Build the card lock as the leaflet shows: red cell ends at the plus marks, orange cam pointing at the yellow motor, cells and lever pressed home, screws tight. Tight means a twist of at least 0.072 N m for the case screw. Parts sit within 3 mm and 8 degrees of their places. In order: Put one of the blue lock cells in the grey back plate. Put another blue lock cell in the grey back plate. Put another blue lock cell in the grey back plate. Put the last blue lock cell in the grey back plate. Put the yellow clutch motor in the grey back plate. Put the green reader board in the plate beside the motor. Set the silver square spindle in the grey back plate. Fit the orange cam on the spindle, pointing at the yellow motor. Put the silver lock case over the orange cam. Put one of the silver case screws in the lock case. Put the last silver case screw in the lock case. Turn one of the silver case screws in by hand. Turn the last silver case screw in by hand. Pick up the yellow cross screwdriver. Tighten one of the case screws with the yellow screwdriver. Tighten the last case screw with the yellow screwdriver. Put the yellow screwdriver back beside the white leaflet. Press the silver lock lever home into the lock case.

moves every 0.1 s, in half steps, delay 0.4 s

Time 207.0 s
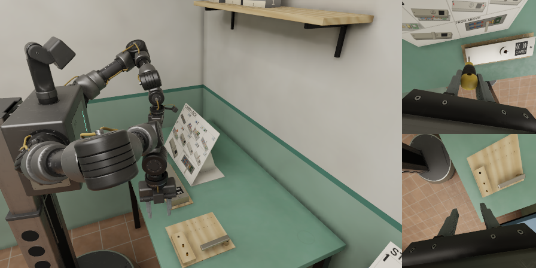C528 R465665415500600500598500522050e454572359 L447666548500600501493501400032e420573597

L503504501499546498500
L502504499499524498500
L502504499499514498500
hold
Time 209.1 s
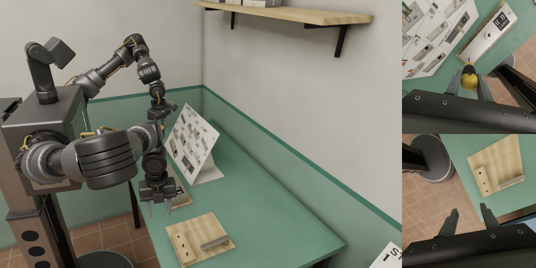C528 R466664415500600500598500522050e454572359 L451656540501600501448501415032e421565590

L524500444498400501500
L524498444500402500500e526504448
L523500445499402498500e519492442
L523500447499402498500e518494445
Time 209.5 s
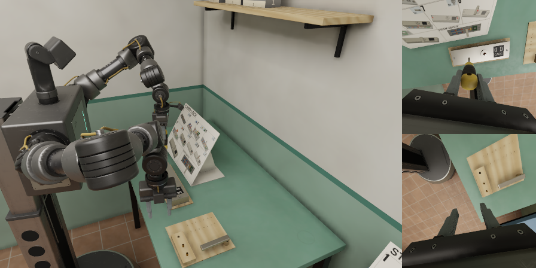C528 R466664415500600500598500522050e454572359 L456656528501600501512501401032e429566579

L523498447500402500500
L524498444498402501500
L523500447500404500500e516502444
L524500444500402500500e512498441
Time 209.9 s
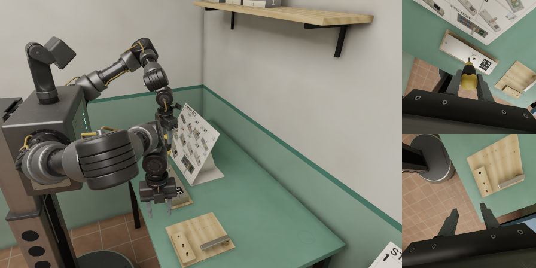C528 R466665415500600500598500522050e454572359 L461656517500600501572500430032e434566569

L526500442500400500500e515506442
L525500440500400500500e514508440
L527502439499402498500e511508437
L528508438499406498500e513518438
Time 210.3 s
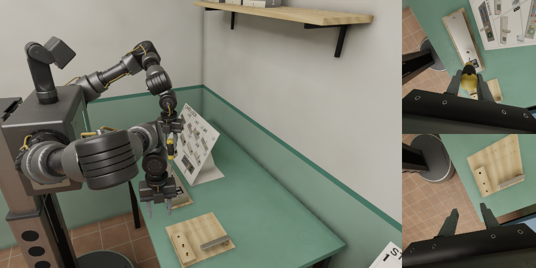C528 R466665415500600500598500522050e454572359 L466656507499600500599501490032e438568558

L526516442498410501500e514524440
L517524458498432501500e509518455
L510530478500454500500e507518475
L504526494499478498500e508516492
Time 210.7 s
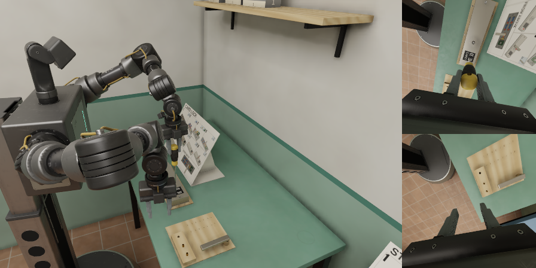C528 R466665415500600500598500522050e454572359 L471656495499600500584500554032e440569546

L500518500
hold
L500504500500500500500
hold
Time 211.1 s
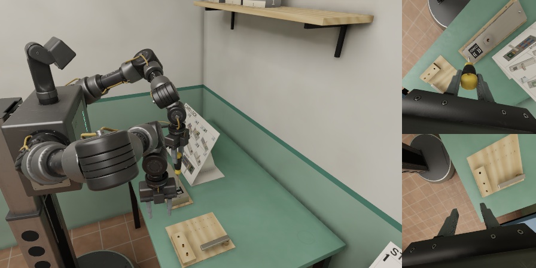C528 R466665414500600500598500522050e454572359 L475660486499600500549501587032e443573536

hold
hold
hold
hold
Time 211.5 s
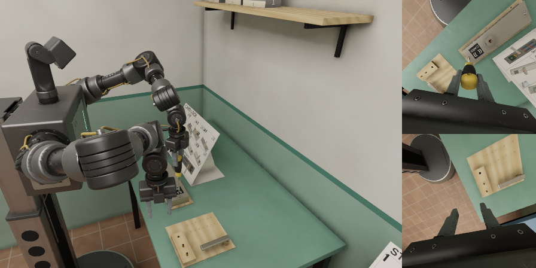C528 R466665415500600500598500522050e454572359 L475663486500600499546501589032e443575537

L498502501
L498506501
L499512503
L499514503
L499514503
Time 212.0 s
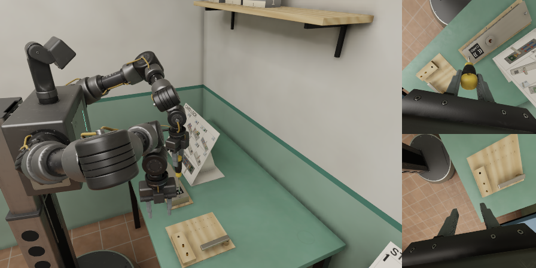C528 R466665415500600500598500522050e454572359 L475663486500600499546501589032e444575537

L500510500
L500506500
L499506498
hold
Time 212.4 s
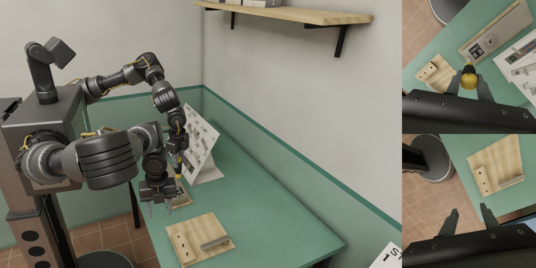C528 R466665415500600500598500522050e454572359 L475665486500600499546501589032e444576537

L500506500
hold
hold
L500506500500518500500
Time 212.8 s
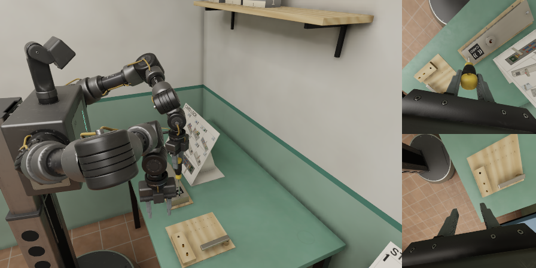C528 R465664415500600500598500522050e454572359 L475666486500600500546500589032e444577537

L500506500500540500500
L500506500500574500500
L498506501500600500500e491478489
L497506499500614500500
